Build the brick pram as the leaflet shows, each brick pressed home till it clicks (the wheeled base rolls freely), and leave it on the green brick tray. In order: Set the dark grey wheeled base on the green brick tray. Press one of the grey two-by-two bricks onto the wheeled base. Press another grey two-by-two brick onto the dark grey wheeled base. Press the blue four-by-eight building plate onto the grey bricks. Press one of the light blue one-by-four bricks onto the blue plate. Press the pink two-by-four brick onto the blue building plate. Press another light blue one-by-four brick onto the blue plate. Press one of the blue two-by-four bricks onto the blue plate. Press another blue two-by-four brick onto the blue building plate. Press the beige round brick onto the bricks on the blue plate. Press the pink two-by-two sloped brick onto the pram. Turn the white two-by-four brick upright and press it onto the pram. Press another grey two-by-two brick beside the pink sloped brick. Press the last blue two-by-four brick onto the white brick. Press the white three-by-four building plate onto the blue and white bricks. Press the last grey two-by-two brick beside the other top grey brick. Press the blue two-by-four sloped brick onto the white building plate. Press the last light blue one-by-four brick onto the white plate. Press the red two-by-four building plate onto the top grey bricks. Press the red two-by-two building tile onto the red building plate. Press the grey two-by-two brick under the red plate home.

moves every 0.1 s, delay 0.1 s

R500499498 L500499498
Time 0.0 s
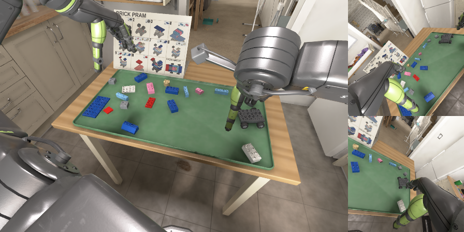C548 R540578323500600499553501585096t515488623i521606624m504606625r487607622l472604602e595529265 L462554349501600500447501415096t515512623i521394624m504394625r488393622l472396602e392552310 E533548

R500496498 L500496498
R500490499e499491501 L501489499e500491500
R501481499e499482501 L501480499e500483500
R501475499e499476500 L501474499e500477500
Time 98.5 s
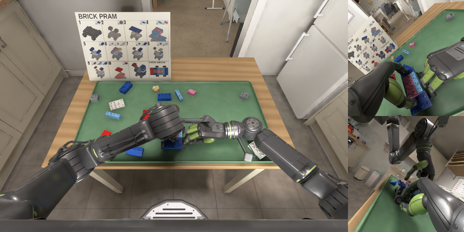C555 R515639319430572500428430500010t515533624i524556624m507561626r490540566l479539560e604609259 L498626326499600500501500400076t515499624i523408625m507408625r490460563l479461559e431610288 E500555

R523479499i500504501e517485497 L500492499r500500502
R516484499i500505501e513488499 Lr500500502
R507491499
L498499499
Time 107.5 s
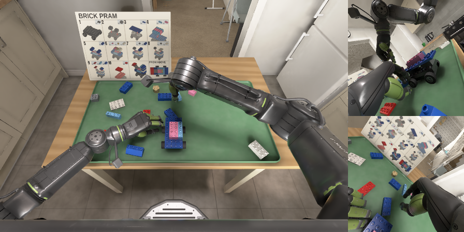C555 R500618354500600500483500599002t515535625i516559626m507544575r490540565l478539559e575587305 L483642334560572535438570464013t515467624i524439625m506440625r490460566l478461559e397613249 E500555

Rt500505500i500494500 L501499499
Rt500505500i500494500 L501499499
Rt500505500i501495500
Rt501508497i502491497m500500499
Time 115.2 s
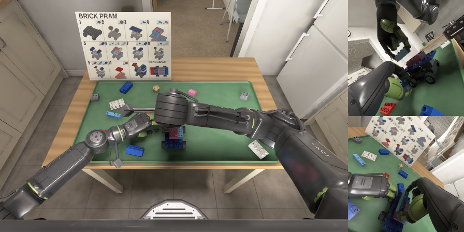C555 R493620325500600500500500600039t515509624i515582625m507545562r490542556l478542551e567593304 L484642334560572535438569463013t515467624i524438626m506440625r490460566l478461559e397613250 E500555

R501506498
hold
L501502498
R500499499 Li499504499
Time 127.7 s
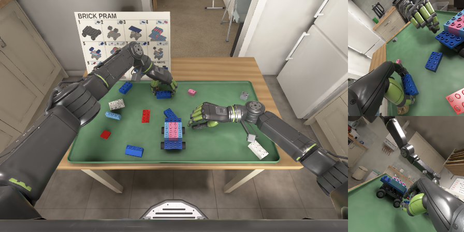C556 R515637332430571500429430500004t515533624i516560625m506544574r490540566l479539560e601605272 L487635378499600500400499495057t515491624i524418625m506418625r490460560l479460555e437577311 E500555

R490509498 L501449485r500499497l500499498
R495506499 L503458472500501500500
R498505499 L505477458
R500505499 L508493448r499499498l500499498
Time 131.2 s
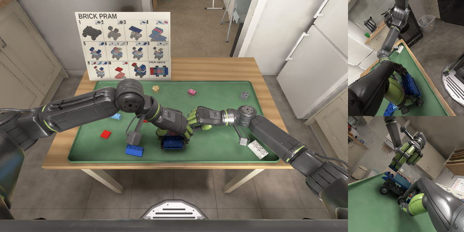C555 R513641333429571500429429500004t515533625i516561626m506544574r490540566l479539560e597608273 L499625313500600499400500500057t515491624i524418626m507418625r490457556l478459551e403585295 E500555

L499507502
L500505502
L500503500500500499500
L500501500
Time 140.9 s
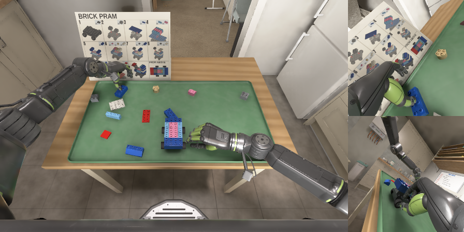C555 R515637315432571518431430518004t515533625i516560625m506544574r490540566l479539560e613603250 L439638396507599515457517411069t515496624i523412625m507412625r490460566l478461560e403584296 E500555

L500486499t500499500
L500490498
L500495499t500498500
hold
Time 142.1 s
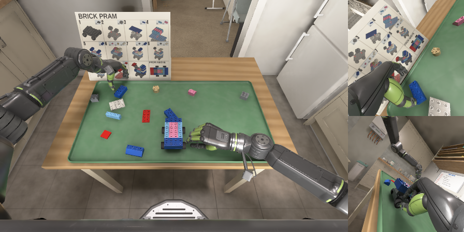C555 R515637315432571518431430518004t515533625i516560625m506544574r490540566l479539560e613603250 L435633388500600502456502410074t515498624i524409625m507409625r490460566l478461560e399579295 E500555

hold
hold
hold
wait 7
L500506498500497500500
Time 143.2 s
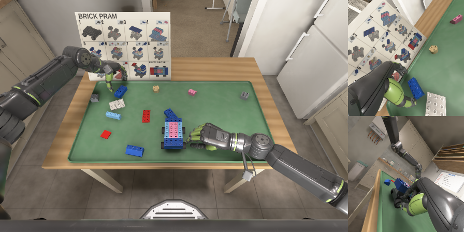C555 R515637315432571518431430518004t515533625i516560625m506544574r490540566l479539560e613603250 L434633387499600500455500410074t515498624i524409625m507409625r490460566l478461560e399579295 E500555

L499514497500494500500
L499520497500495500500
L500520498500496500500
L500516499
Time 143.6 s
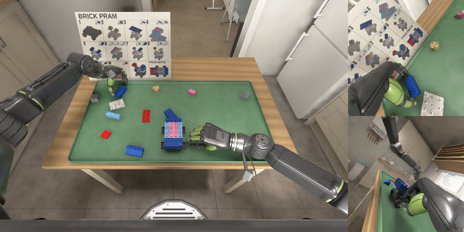C555 R515637315432571518431430518004t515533625i516560625m506544574r490540566l479539560e613603250 L434641387500600500462499408074t515498624i524409625m507409625r490460566l478461560e400582294 E500555

L500509499
hold
L500500499
hold
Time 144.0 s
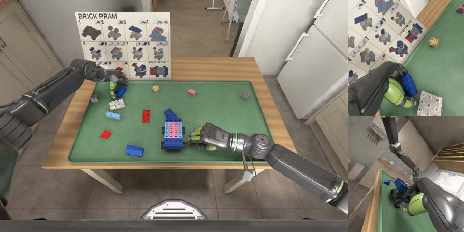C555 R515637315432571518431430518004t515533625i516560625m506544574r490540566l479539560e613603250 L434643387499600500463499407074t515498624i524409625m507409625r490460566l478461560e401583294 E500555

hold
Lt500495500i500505500m500505501
hold
Li500505500m500505500
Lt500496500i500505500m500505500
Lt500496500i500505500m500505500
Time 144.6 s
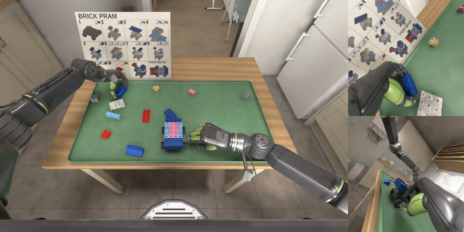C555 R515637315432571518431430518004t515533625i516560625m506544574r490540566l479539560e613603250 L434643387499600500463499407064t515493624i523414625m507414625r490460566l478461560e401583294 E500555

Lt500496500i500505500m500505500
Lt500495500i500502500m500502499
Lt501481498i499508499m500508498r500500497l501500498
Lt502468495i499514499m499514497
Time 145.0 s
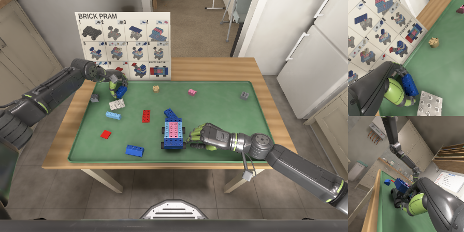C555 R515637315432571518431430518004t515533625i516560625m506544574r490540566l479539560e613603250 L434643387499600500462499407060t515492624i524417625m507417625r490460566l478461560e401583294 E500555

Lt502464493i499517498m499516496r500500497l501500497
R500500500 L500497499t502464493i499519498m499519496r500500497l501500497
R498502500 L500492499r500500497
R495505501 L500483499t503464492i499519497r500500497l500500498
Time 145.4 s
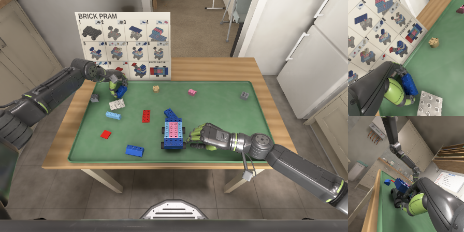C555 R515637315432571518431430518004t515533625i516560625m506544574r490540566l479539560e613604251 L434643387499600500462499407057t515490624i523418625m506418625r490460562l479461556e400583294 E500555

R495507501 L500468499500504500500r500500497l500500498
R497507500 L502456497500508500500e491480503
R498506499 L509450492500513500500r500499497l500499498
R500506499 L518454484500517500500
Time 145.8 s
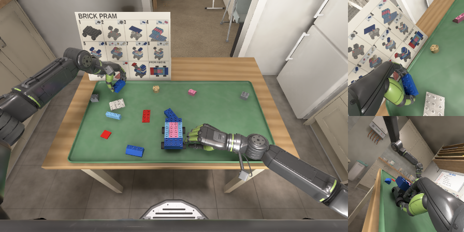C555 R513640315432571518431430518004t515533625i516560625m506544574r490540566l479539560e611606251 L435628386499600500455500411057t515490624i524418625m506418625r490460559l479461554e397576294 E500555

R501505499 L532470475500520500500
R501504499 L542488468500522500500r499499499l500499498
R500503499 L546498464499524500500
L545500465499524499500
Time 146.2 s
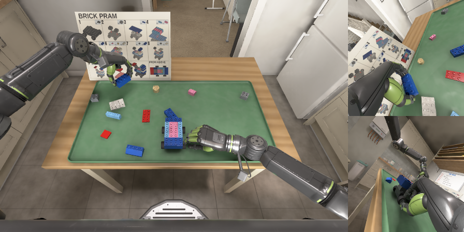C555 R513641316432571518431430518005t515533625i515563626m506544574r490540566l479539560e610607251 L450618375499600501430500428057t515490624i524418625m506418625r490459557l478459552e395575294 E500555

Ri501496500 L545500465499524499500r500499499
L545499464500524499500e509503506
Ri501495500 L545499464500524500500e512502508
L546499465500523500500e516504510
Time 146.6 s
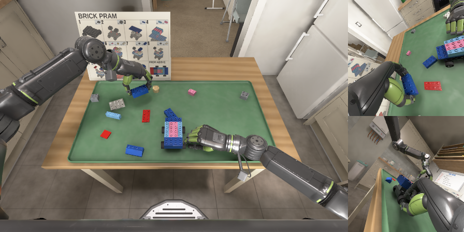C555 R513641316432571518431429518005t515533624i515563626m506544574r490540566l479539560e610607251 L469618360499600501409500458057t515490624i524418625m506418625r490458556l478459551e399577296 E500555

Ri500494499 L546500464499521500500e519506511
L545499464499519499500e520505511
Ri501494498 L542500466499517499500
Ri501493498 L537503470500513500500
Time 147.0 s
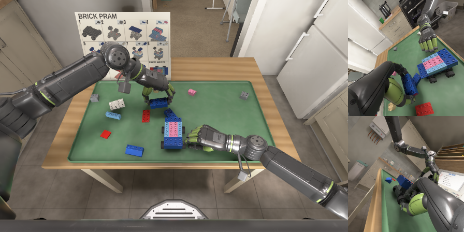C555 R513641316432571518432429518005t515533625i515562627m506544574r490540566l479539560e610607251 L489619345499600500401499488057t515490624i524418625m506418625r490458556l478459551e407579301 E500555

L523509481500507500500
Ri501493498 L508512492500503499500
L500508499
hold
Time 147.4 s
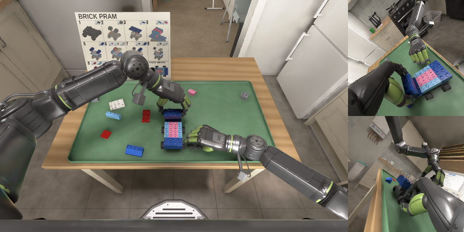C555 R513642316432571518432429518005t515533625i515562626m506544574r490540566l479539560e609607251 L498623339500600500400500498057t515490624i524418625m506418625r490458556l478459551e411582302 E500555

Ri501493498
Ri501493498
hold
Ri501492498
hold
Ri501492497
hold
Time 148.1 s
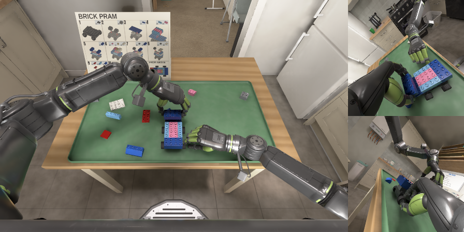C555 R513641316432571518432429518005t515533625i515561626m506544574r490540566l479539560e610607251 L498623339500600500400500498057t515490624i524418625m506418625r490458556l478459551e411582301 E500555

Ri501492497
hold
Ri501491498 L501500498
L502502497499501501500
L502505497
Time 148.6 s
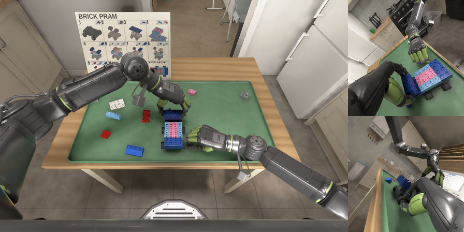C555 R513641316432571518432429518004t515533625i515561625m506544574r490540566l479539560e610607251 L498623339500600500400500498057t515490624i524418625m506418625r490458556l478459551e412582302 E500555

R500504499 L501508498
L500509497
L500508496
L500506496
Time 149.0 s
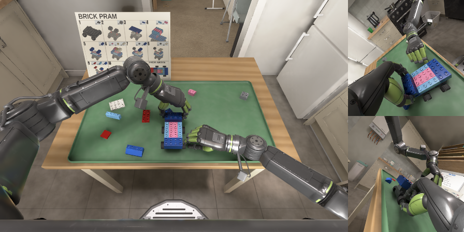C555 R512641316432571518432429518004t515533625i515561625m506544574r490540566l479539560e609607251 L499627338499600499400499498057t515490624i524418625m506418625r490458556l478459551e412584301 E500555

Ri502490498 L500504497
L499502499
L499501499
hold
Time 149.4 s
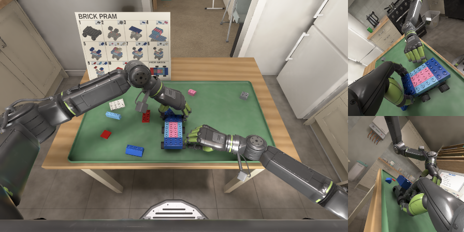C555 R513641316431570518432429518004t515533625i516561626m506544574r490540566l479539560e609607251 L499628337499600499400499499057t515490624i524418625m506418625r490458556l478459551e412585301 E500555

Ri501490497
hold
hold
hold
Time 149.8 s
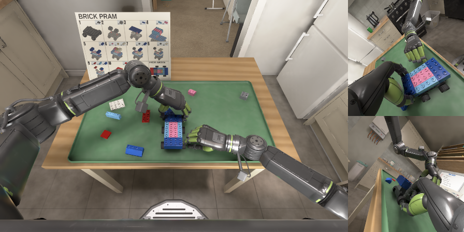C555 R512641316431570518432429518004t515533625i516560626m506544574r490540566l479539560e609607251 L499628337499600499400499499057t515490624i524418625m506418625r490458556l478459551e412585301 E500555

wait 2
L498500499
Ri501491497
Ri501491496
L499502499
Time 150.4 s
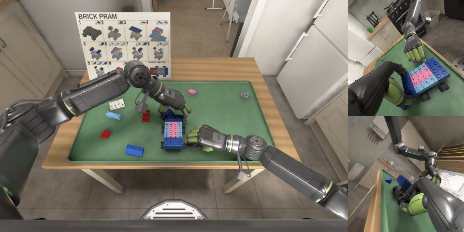C555 R512641316431570518432429518004t515533625i515560626m506544574r490540566l479539560e609607251 L498628337499600499400499499057t515490624i524418625m506418625r490458556l478459551e412585301 E500555

L500504499
Ri501490497 L500507499
L500510499
L499510499
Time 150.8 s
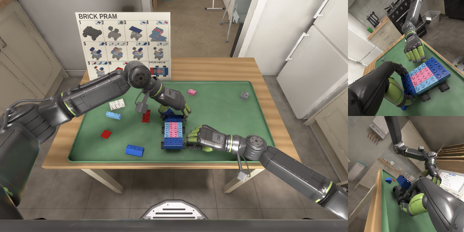C555 R513641316432571518432429518004t515533625i516560625m506544574r490540566l479539560e610607251 L499629338499600500400499498057t515491624i524419625m506419625r490458556l478459551e412585301 E500555

L499509499499500501500
Ri501490498
hold
hold
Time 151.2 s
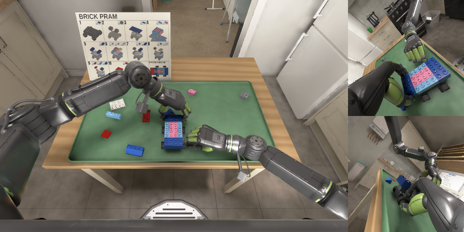C555 R512641316432571518432429518004t515533625i516560625m506544574r490540566l479539560e609607251 L499629338499600499400499498057t514491624i524419625m506419625r490458556l478459551e412585301 E500555

L499511499t504456489i498520497m500520495r500499500l500499500
L499514499t504455488i498521496
Ri501491497 L499514499m499521495
L499512499
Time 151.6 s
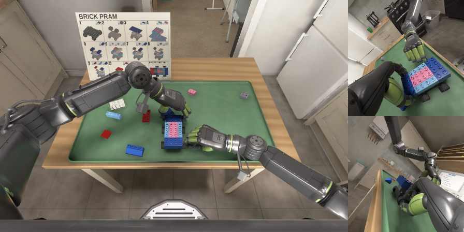C555 R513641316432571518432429518004t515533625i516560626m506544574r490540566l479539560e610607252 L499630338499600499400499498057t515491624i523419625m507419625r490457556l478458551e412586301 E500555

L499508499
L498501500
L498499500
hold
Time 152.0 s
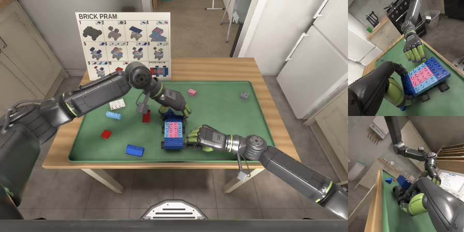C555 R512641316431570518432429518004t515533625i515560625m506544574r490540566l479539560e609607251 L499630338499600499400499499057t514491624i523419625m506419625r490457556l478458551e412585301 E500555

hold
hold
hold
hold
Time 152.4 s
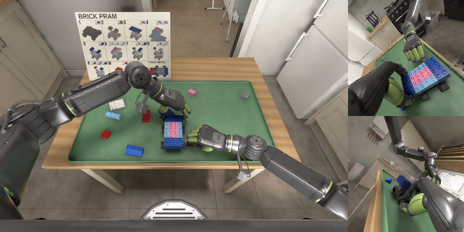C555 R512641316431570518432429518004t515533625i515561625m506544574r490540566l479539560e609607251 L499630337499600499400499499057t514491624i523419625m506419625r490457556l478458551e412585301 E500555

hold
Lt503468494i499516498m500516496
Lt501490500i500505500m500505500
Lt500501500i500499500m500499500
Lt500503500i500497500m500497500
L499500499t500506500i500495500m500495500
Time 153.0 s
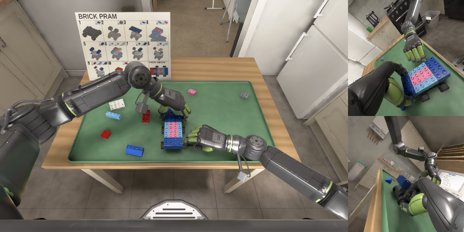C555 R512641316431570518432429518004t515533625i515561625m506544574r490540566l479539560e609607251 L498630337499600499400499498062t514493624i523416625m506416625r490457556l478458551e412585300 E500555

Lt501511500i500488500m500488500r500500503l500500503
Lt501507500r500503506l501502505
Lt500502500i500496500m500496500r500501504l501503506
L500497500t500498500r500503504l500501503
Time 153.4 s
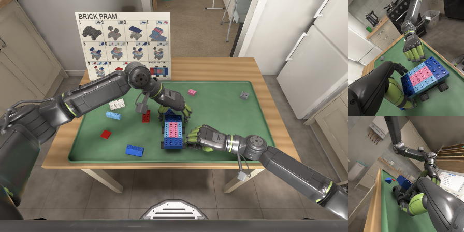C555 R512641316431571518432429518004t515533625i515560625m506544574r490540566l479539560e609607251 L498630337499600499400499498081t515501624i523406625m506406625r490459561l479460555e412585300 E500555

L500493500t500498500r500502503l500500502
L500488499t500498500i501501500r500501503l500500502
L500484499r500500502
L500483499
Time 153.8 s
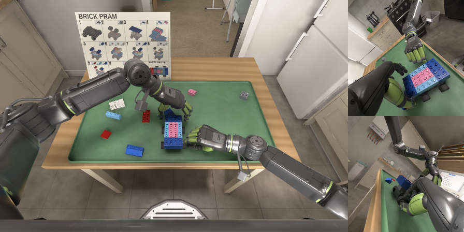C555 R512641316431571518432429518004t515533625i515560625m506544574r490540566l479539560e609607251 L499626337499600499400499498076t515499624i524408625m506407625r490460564l478460558e412584301 E500555

L499489499r500500502l501500501
hold
Lr500499501l500501501
Ll500501501
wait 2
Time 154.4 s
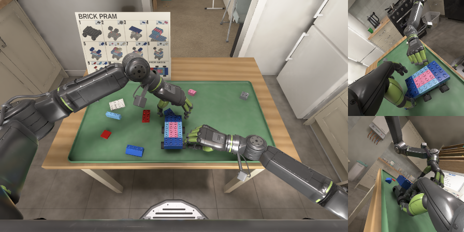C555 R512641316431571518432429518004t515533625i515560625m506544574r490540566l479539560e609607251 L499623337499600499400499498076t515499624i524408625m506407625r490460566l479461560e412583302 E500555

hold
L500500500
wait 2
L499498499t500498500i500502500m500501500
L499492500t500487500i500512500m500512500
L498486504500498500500i500513500
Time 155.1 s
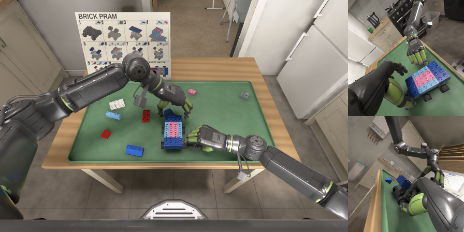C555 R512641316431570518432429518004t515533625i515560625m506544574r490540566l479539560e609607251 L498622338499600499400499498069t515496624i524411625m506410626r490460566l479461560e412582302 E500555

L492487517500490500500t500489500i500510500m500511500
L486492532500482500500t500490500i499505500m500504499r500500499l500500499e495490502
L483496541501475500500t500498500i500502500m500503500r499500500
Ri501490497 L482498543501470500500t501490499i499507500m500507499r500500499
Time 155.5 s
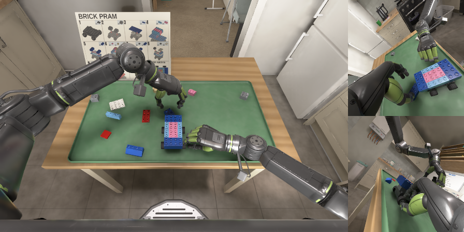C555 R512641316431570518432429518004t515533625i515560625m506544574r490540566l479539560e609607251 L494618350499600499403499474046t515482624i523422625m506421625r490460566l478461559e410578303 E500555

L483499541501467500500t500502500i501500500m500501500r500500501
L484499539501467500500i500499500l500500501
L484499538501466500500
L484500537501466500500
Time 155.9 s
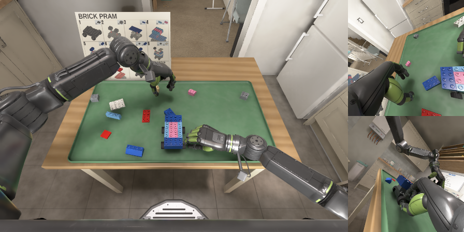C555 R513641316432571518432429518004t515533625i515560625m506544574r490540566l479539560e610607251 L486618367500600499427499432046t515484624i524423625m506422625r490460566l478461560e411577303 E500555

L485500537501466501500i500499500
L485500538501466501500
L485502539501466501500
L485508537501468501500
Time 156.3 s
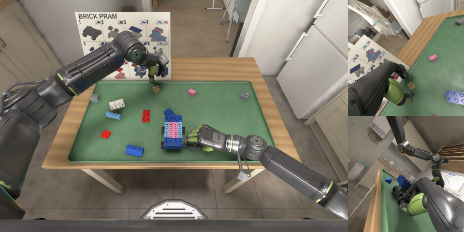C555 R513641316432571518432429518004t515533625i515560625m506544574r490540566l479539560e610607251 L479619384500600499470499405047t515484624i524422625m506422625r490460567l478461560e418576307 E500555

L490522525501472501500e524503507
L495534511501476501500
L498531502501484500500
L500521499501492500500
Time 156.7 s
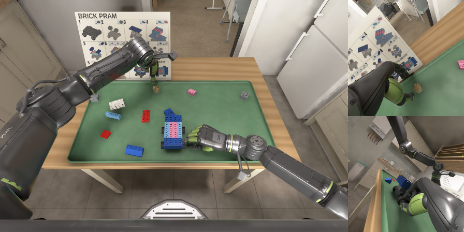C555 R512641316431570518432429518004t515533625i515560625m506544574r490540566l479539560e609607251 L476630391500600500504500400047t515484624i524422625m506422625r490460567l478461560e426580308 E500555

L500510499
hold
hold
hold
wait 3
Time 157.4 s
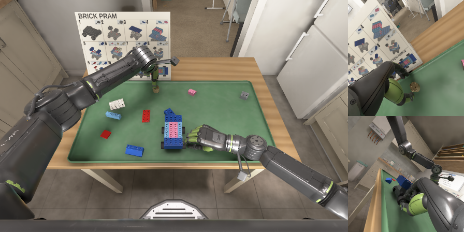C555 R512641316431571518432429518004t515533625i515560625m506544574r490540566l479539560e610607251 L476633391499600500506500400047t515484624i524422625m506422625r490460567l478461560e427581308 E500555

L499506499
L500513499
L500519499
L499521499
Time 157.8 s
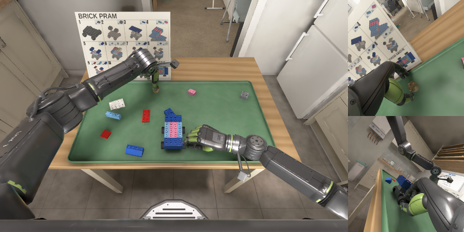C555 R512641316431571518432429518004t515533625i515560625m506544574r490540566l479539560e610607251 L476638391499600500506500400047t515484624i524422625m506422625r490460567l478461560e428583307 E500555

L499517499
L500509499
hold
hold
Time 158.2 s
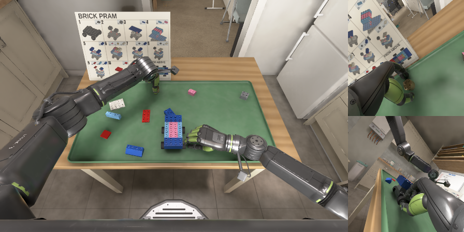C555 R512641316431570518432429518004t515533625i515560625m506544574r490540566l479539560e610607251 L476643391499600500506500400047t515484624i524422625m506422625r490460567l478461560e430585307 E500555

L499499500
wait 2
Lt500495500i500505500m500505500
hold
Lt500495500i500505500
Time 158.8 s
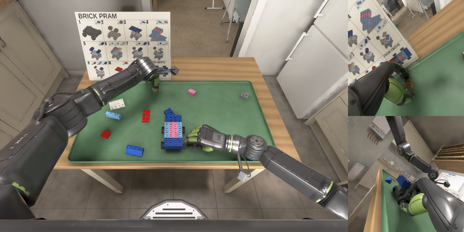C555 R512641316431570518432429518004t515533625i515560625m506544574r490540566l479539560e610607251 L476643391499600500506500400043t515482624i524424625m506424625r490460567l478461560e430585307 E500555

Lt500496500i500505500m500504500
Lt500496500i500505500m500504500
Lt500496500i500505500m500504500
Lt500496500i500505500m500504500
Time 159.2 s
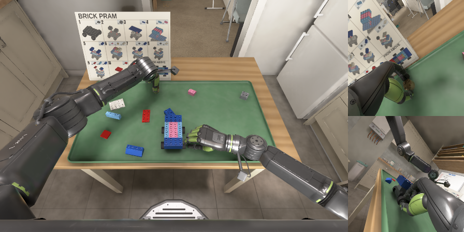C555 R512641316431570518432429518004t515533625i515560625m506544574r490540566l479539560e610607251 L476643391499600500506500400032t515477624i524430625m506430625r490460567l478461560e430585307 E500555

Lt500496500i500505500m500504500
Ri502489497 Lt499500500i500501500m500504500
Lm501505500
Lt501487497i499507498m500504498r500500498l501500499
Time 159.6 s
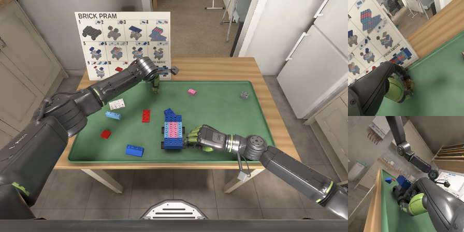C555 R512641316431570518432429518004t515533625i516560626m506544574r490540566l479539560e610607251 L476643391499600500506500400028t515476625i524433626m506434625r490460567l478461560e430585307 E500555

Lt503474492i498513496m500509496r500500497l501500497
L499498499t503473492
L499492499i498513496m500510496r500500497l501500497
L500483499t502476492r500500497l501499497
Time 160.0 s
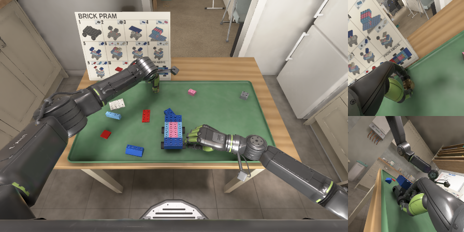C555 R512641316431570518432429518004t515533625i516560626m506544574r490540566l479539560e610607251 L476643391499600500506500400024t515473624i524434625m506434625r490460564l479461557e429585307 E500555

L500468499r500500497
L501455497500501500500r500500497l500500498e491481506
L503448488r500500497l500500498e486478505
Ri501490496 L507453475
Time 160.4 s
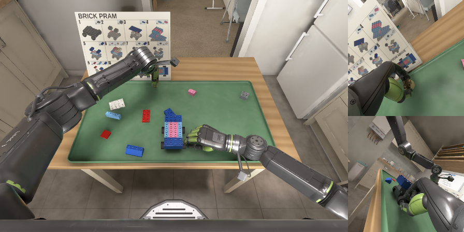C555 R512641316431570518432429518004t515533625i516560626m506544574r490540566l479539560e609607251 L477628390499600501505501400024t515473624i524434625m506434625r490460560l479461554e425578308 E500555

L512470458499501500500t503475492i498514496m499511496r500499497l500499498
L516489445t504472490i498515495m499513495
Ri501490497 L518499438499501500500t504469488i498517494m499514494e487510492
L519500437t504467487i498518494m500515494r499499499l500499499e491509493
